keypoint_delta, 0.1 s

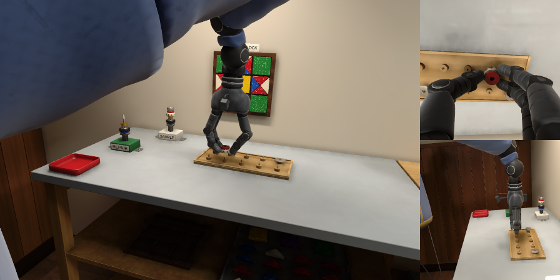R 58 276 788, -3 100 0, -93 -3 36, 22, tips 0 -22 176, 15 23 178, -15 23 178. Camera 331, 1 31 95, 100 -3 0

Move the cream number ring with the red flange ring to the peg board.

R501503499486500506513501495t500507497i500494498m500493498
